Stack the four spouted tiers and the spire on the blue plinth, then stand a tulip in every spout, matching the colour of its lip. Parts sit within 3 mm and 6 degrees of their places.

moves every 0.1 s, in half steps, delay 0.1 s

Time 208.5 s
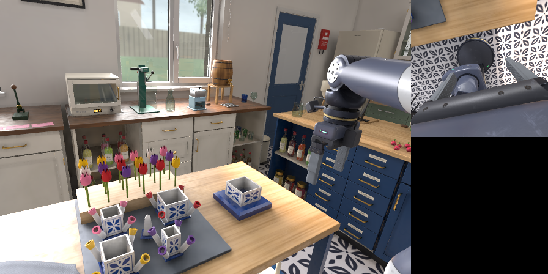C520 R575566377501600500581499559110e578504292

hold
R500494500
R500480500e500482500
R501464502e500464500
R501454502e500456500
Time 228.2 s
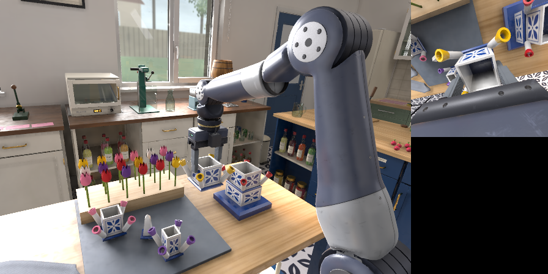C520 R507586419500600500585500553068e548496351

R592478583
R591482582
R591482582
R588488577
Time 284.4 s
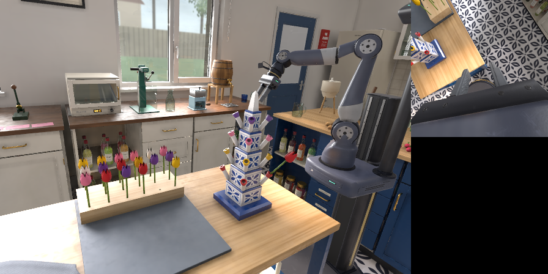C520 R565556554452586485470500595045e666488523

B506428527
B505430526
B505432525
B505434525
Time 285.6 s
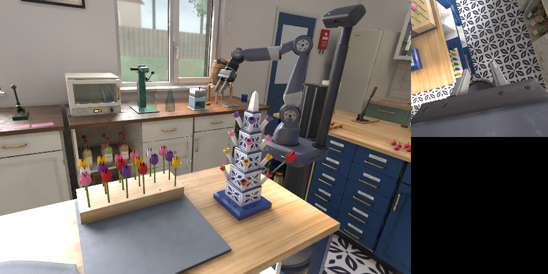C520 R518556598457586475450500587045e623488590

B502466513
B502472510
B501476509
B501481508
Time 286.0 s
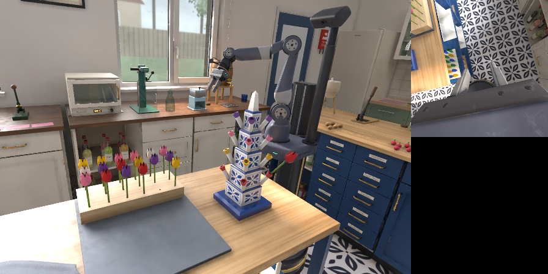C520 R509556605458586473447500585045e614488601

B501487505
B501492503
B500496502
B501496504
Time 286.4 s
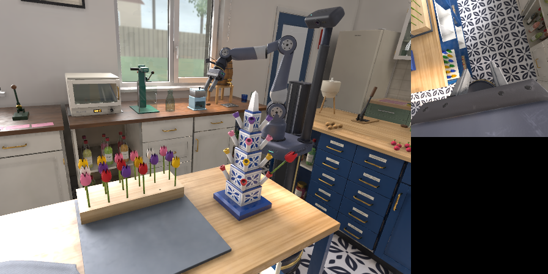C520 R504556608458586472445500584045e610488605

B503492509
B506486517
B509480525
B511475531
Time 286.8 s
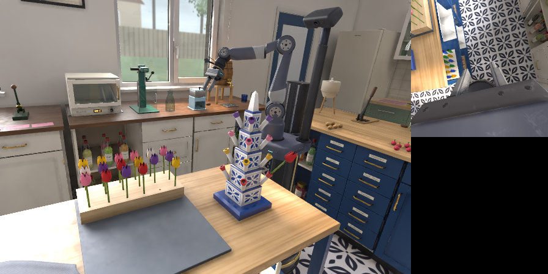C520 R502556606459586471443500582045e607488607

B514469538
B516464544
B518460550
B521456556
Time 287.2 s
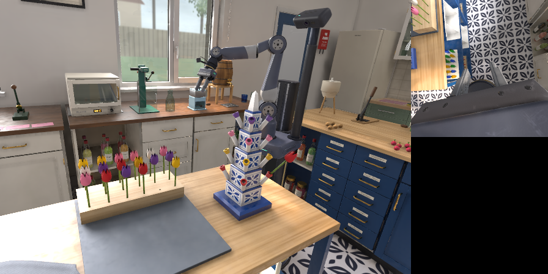C520 R490556599462586467434500575045e595488612

B523451561
B525448565
B527444570
B528441574
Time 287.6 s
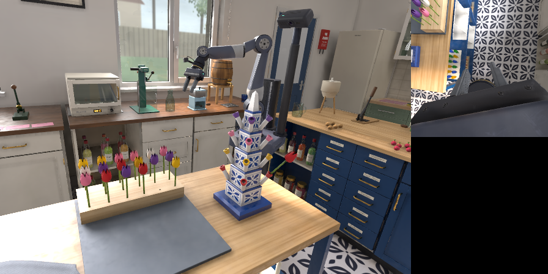C520 R474556585469586460421500562045e575488616

B529439577
B531437580
B532436581
B532435581
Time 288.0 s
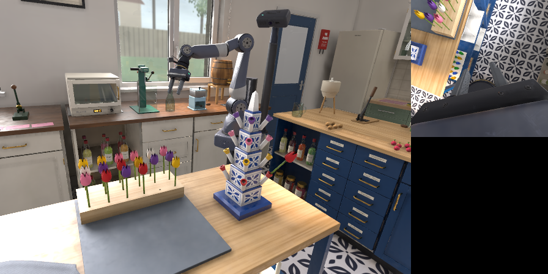C520 R458556563479586454409500542045e549488617

B532435582
B532436582
B531437580
B531437579
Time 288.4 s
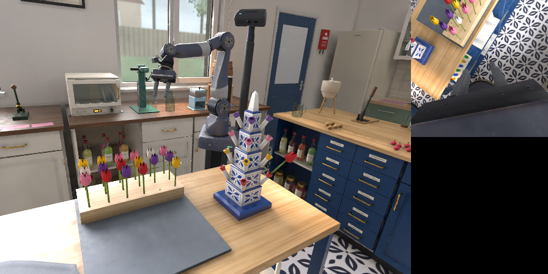C520 R446556535491586450402500518045e521488610

B530438579
B529441574
B527443571
B526447567
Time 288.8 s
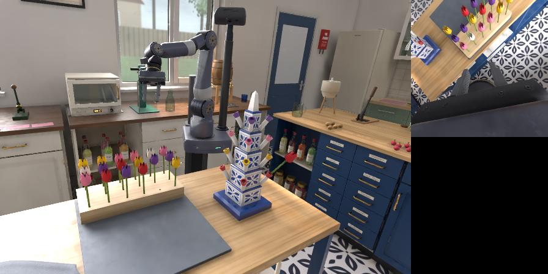C520 R442556508503586450400500494045e497488598

B524449564
B521454557
B520457554
B517463547
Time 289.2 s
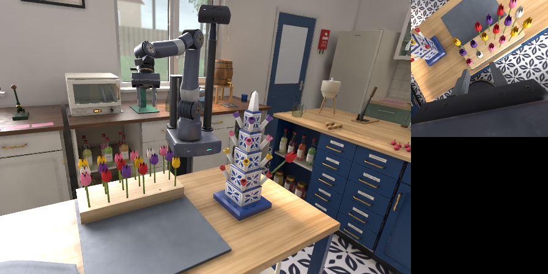C520 R444556485513586451403500475045e480488584

B515467541
B512472534
B510478527
B507484520
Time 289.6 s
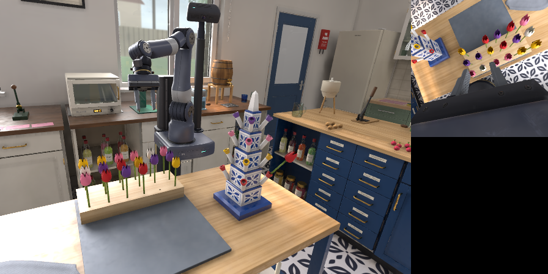C520 R447556470519586454407500463045e471488573

B504489513
B502495506
hold
hold
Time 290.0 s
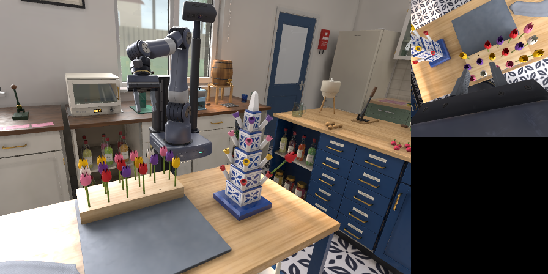C520 R449556465521586454409500459045e468488569

hold
hold
R500516487
R503534470500502500500
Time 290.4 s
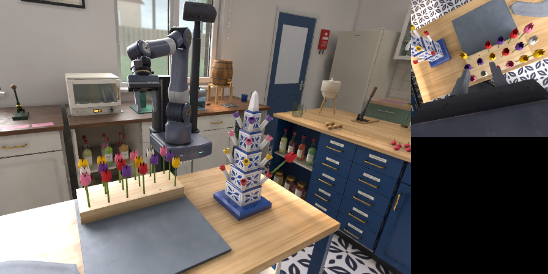C520 R449556465521586454409500459045e468488569

R504556449500506500500
R504572435500508500500
R505582424500508500500
R506586421500510500500
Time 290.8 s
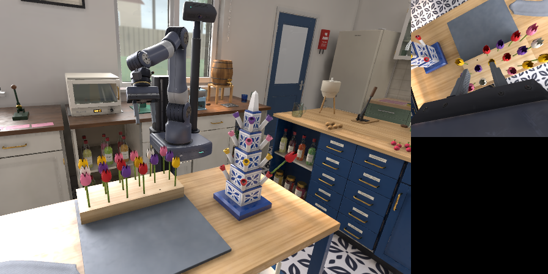C520 R450568455519587454408500462045e464489558

R505584426500510500500
R505576434498508501500
R502558453498506501500
R501540474
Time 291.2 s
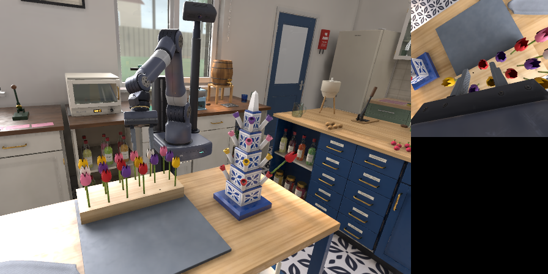C520 R451586439516587453405500468045e460494538

R500520490
hold
hold
hold
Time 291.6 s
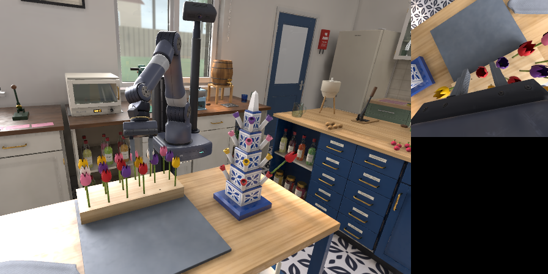C520 R451592435515587452405500469045e459496533

hold
hold
hold
R500498503
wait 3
R503514498
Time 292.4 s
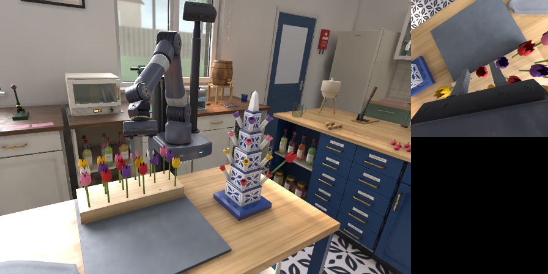C520 R451591435515587452405500469045e459496533

R504530495
R502544496
R500550500
R501544502
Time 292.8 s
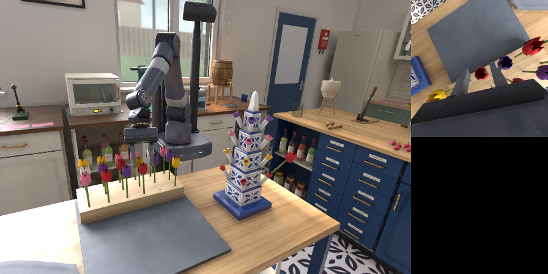C520 R452599434516587453405500469045e459497530

R500530503
R498514501
R498504501
R501500502
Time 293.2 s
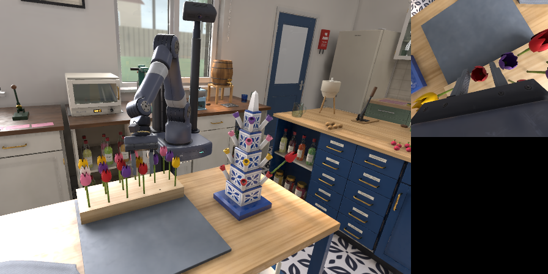C520 R452605434516587452405500469045e458499526

R501500502500500500482
hold
hold
hold
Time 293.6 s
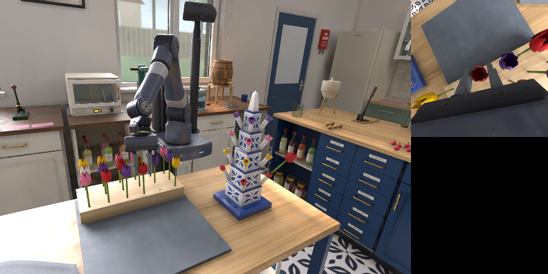C520 R452605434516587452405500469030e458500526

hold
hold
R500478500
R500456500
R501440502
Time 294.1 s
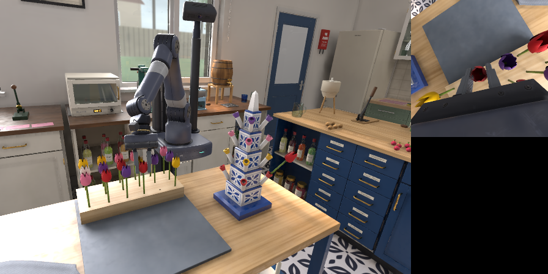C520 R452602434516587452405500469029e458499527

R506434501502500499500
R522444496503498498500
R544456489506496495500
R571464482511494494500
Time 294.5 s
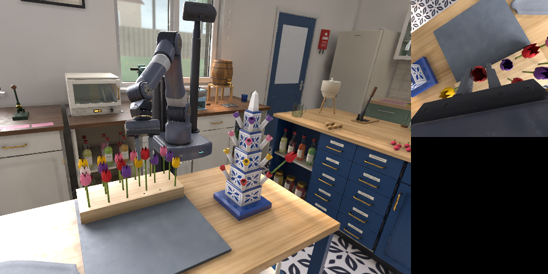C520 R455589434517587454405502468029e460496533

R596464475514492492500
R610466473514490489500
R612466473514490489500
R614468472514490489500
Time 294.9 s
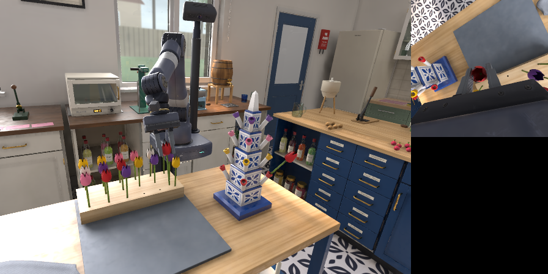C520 R476582428525590465408511463029e465497529

R613470470513490488500
R614472469513488488500
R613472470510490487500
R613474468510490487500
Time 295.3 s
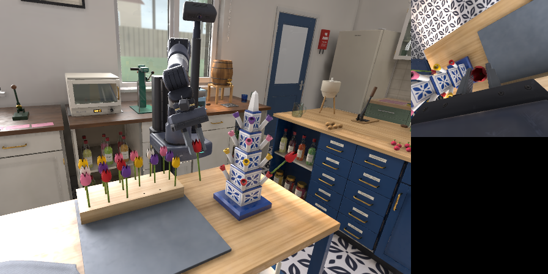C520 R502575422534591477412522458029e472503519

R612474469510490487500
R601478472509492488500
R586484475507492490500
R556498485504494492500
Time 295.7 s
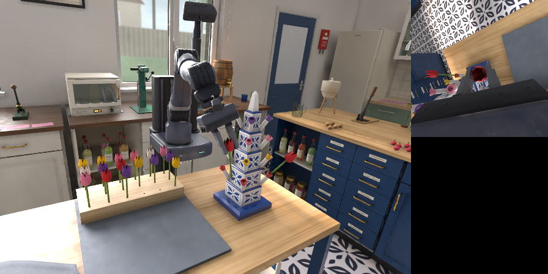C520 R525570415543589486417532454029e480513508

R532508496501498494500
R514506502
R504500502500500497500
R498498501
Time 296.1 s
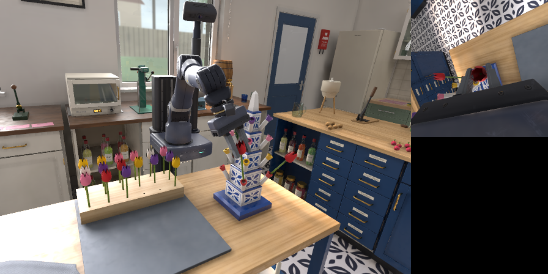C520 R532572414546588488419536453029e484518503

hold
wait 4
R498498504
hold
hold
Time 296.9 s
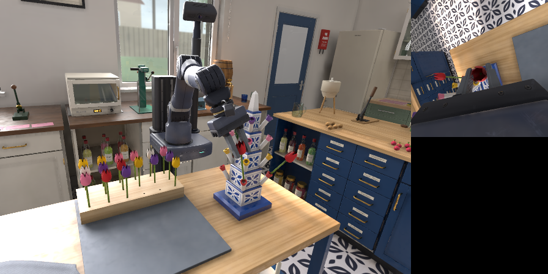C520 R532572414546588488419536454029e484518503

hold
R500506507497500500500
R502516513
R504520515500500500500
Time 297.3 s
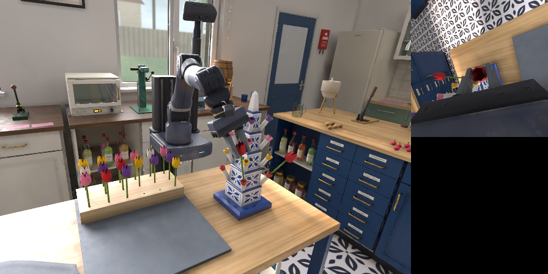C520 R532573414546588487419536453029e484517504

R506524511504500502500
R509532508511496504500
R512538503516494505500
R511536502516494505500
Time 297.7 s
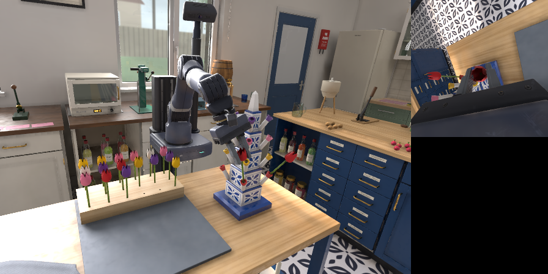C520 R534579416545589493419537454029e485518503

R511532504514494505500
R508522507510496503500
R504514505506498501500
R500506503
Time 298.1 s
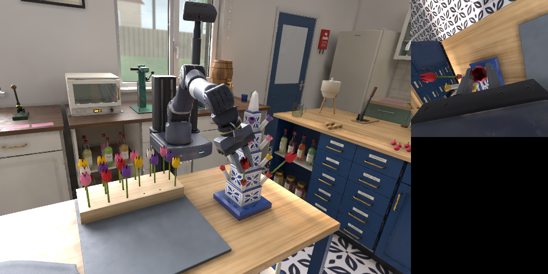C520 R536586417542591503420539454029e488527497

R500502503
hold
hold
R498498501500500500523
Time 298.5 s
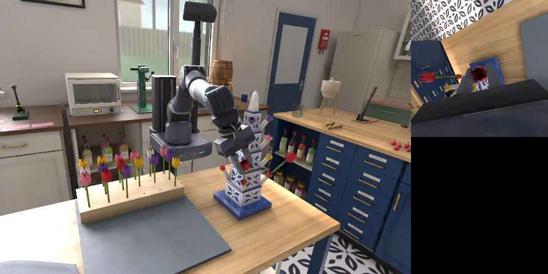C520 R536587417542591503420539454029e488528496

hold
hold
hold
hold
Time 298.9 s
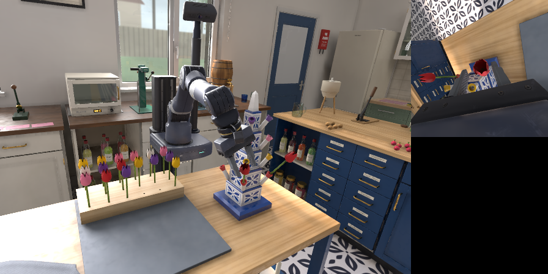C520 R536587417542591504420539455052e488528496

hold
R492480493
R486460485
R481450482
R475450484501500502500
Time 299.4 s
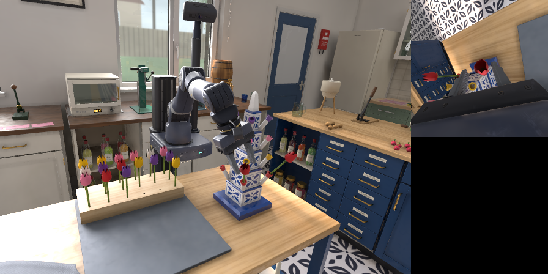C520 R535583415542591503420539455052e488530495

R456466495501504504500
R436486511502510506500
R412498529504514509500
R392510536505516514493
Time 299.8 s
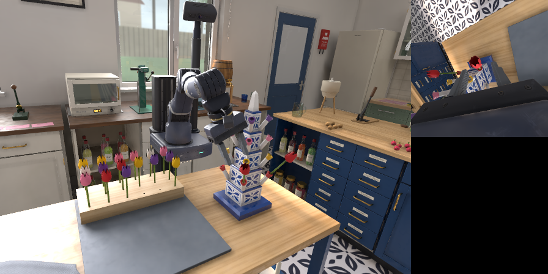C520 R526576414540592503417537458052e484529495

R380514537506518515500
R380514537506518515500
R378514537506520518500
R378514537506520518500
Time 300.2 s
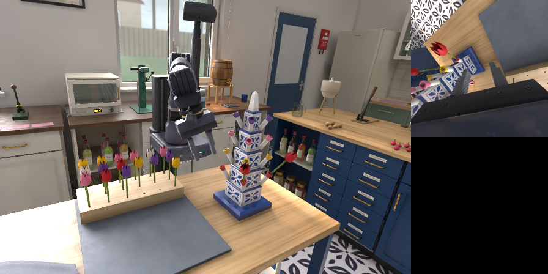C520 R501578421530595502409530471045e474516504

R379514538505520516500
R379516538502518516500
R380516537502518516500
R382516536502520516500
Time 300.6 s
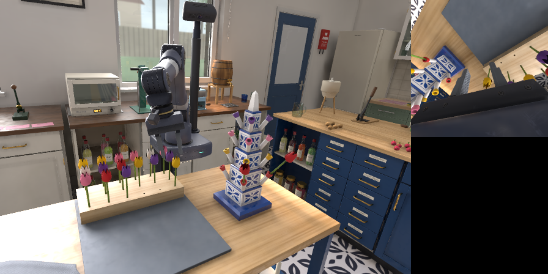C520 R474582429519598502403519486045e466508511

R380516537502520516500
R380518537500520517500
R391518534499518516500
R401520532500516513500
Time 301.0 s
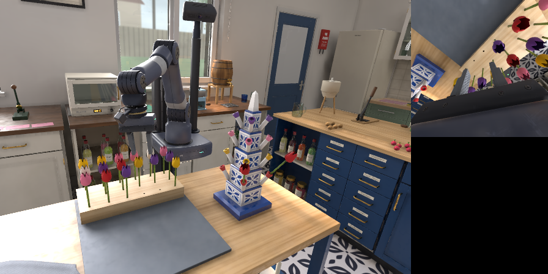C520 R448586436508600501400508501045e458505517

R430522523500512510500
R460524513500508507500
R485516506
hold
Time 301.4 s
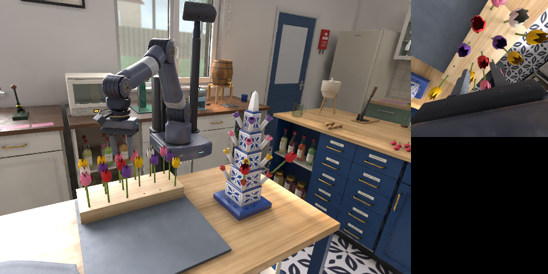C520 R432591441501600500401501510045e453505519

hold
hold
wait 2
R502498499
hold
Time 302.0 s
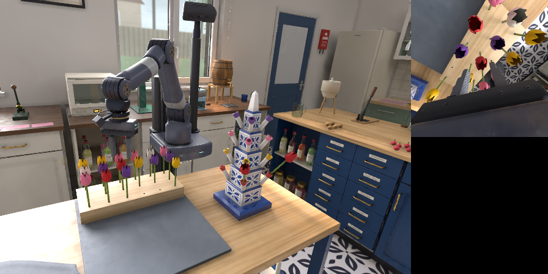C520 R431592442500600500401500511045e453505519

R501500502
hold
hold
R497512502
R492528503
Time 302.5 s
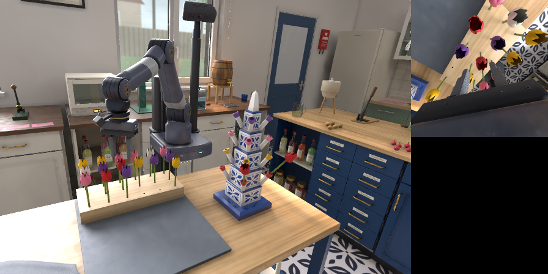C520 R431592441500600500401500511045e453505518

R495546504
R498554501
R501546502
R500530503
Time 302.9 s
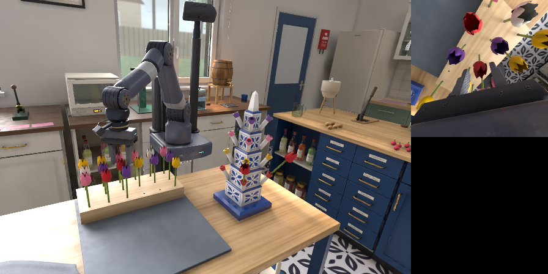C520 R430601442500600500401500511045e452507516

R500516503
hold
hold
R501498502500500500483
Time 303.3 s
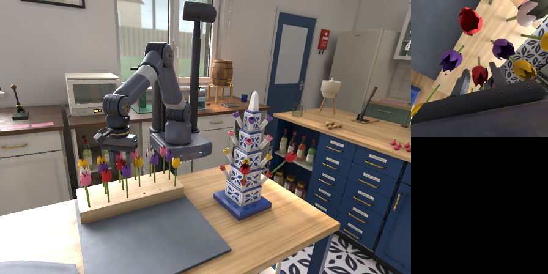C520 R430605442500600500401500511045e452508514

hold
hold
hold
hold
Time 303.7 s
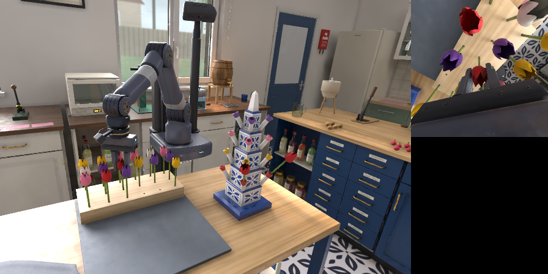C520 R430605442500600500401500511029e452508514

hold
R500478500
R500454500
R501434502
R508426501499500498500
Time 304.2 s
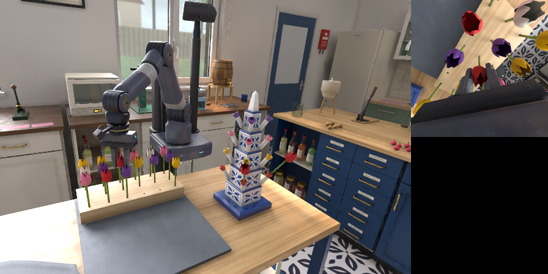C520 R430601441500600500401500511029e452507516

R532426496494500499500
R558430494492498499500
R583434498487498500500
R596436505486498501500
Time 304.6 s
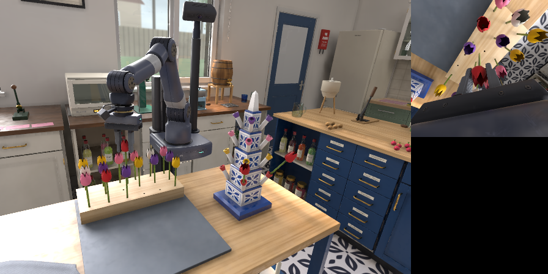C520 R437585441501600497401501510029e456502522

R598434521486498505500
R590436540490500510500
R583440560494500515500
R574446572496498515500
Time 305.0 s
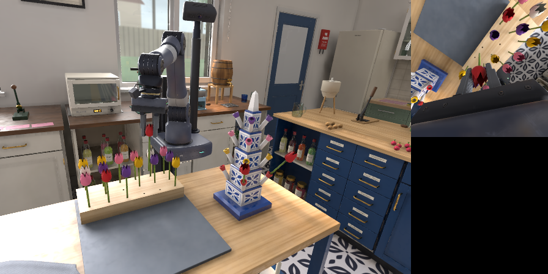C520 R458571445496599487400498509029e466495536

R576454578496498515500
R583466578495500514500
R592482569493498510500
R601494562489498506500
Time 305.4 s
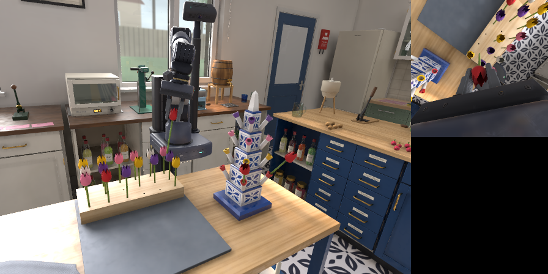C520 R475561461485597482401486509029e470490554

R608506551488498501500
R611514544487496500500
R612520539486496498500
R613522538485496496500
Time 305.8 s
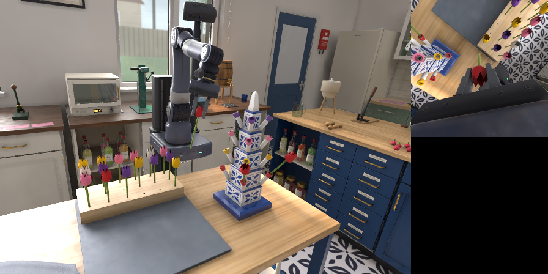C520 R499561473482595473402484509029e471489562

R612524536486496495500
R614524535485496496500
R615524536485496496500
R609522536485496496500
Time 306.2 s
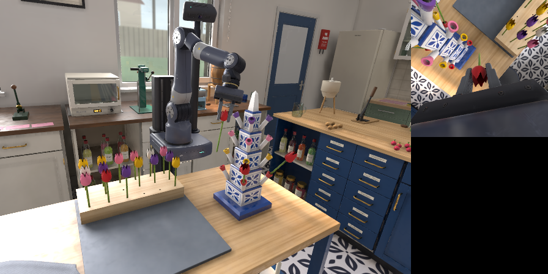C520 R524566481484591461401486508029e475489561

R605522534485496496500
R596522528488496497500
R566522515492498499500
R538522504494498499500
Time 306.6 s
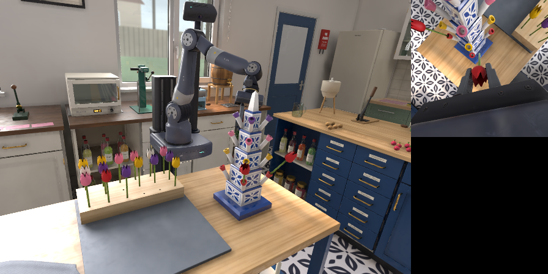C520 R547571489487586451401489507029e486491558

R514514499
hold
hold
hold
